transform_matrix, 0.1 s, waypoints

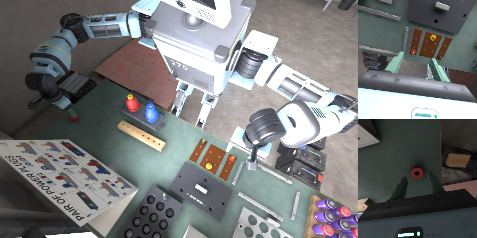R 548 -407 58, -1 -1 -100, -1 -100 1, 53. L 376 360 173, 0 -2 -100, 0 -100 2, 68. Base. Camera 686 270 754, -47 -25 -85, -51 86 3
right matrix: 1.000 -0.008 -0.006 0.548 -0.008 -1.000 -0.006 -0.407 -0.006 0.006 -1.000 0.058; gripper: 0.053
left matrix: 1.000 0.000 -0.003 0.376 0.000 -1.000 -0.017 0.360 -0.003 0.017 -1.000 0.173; gripper: 0.068
base: 0.000 0.000 0.000

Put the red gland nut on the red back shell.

right matrix: 1.000 0.002 -0.006 0.546 0.002 -1.000 -0.003 -0.407 -0.006 0.003 -1.000 0.032
left matrix: 1.000 -0.016 -0.004 0.376 -0.016 -1.000 -0.018 0.360 -0.004 0.018 -1.000 0.173
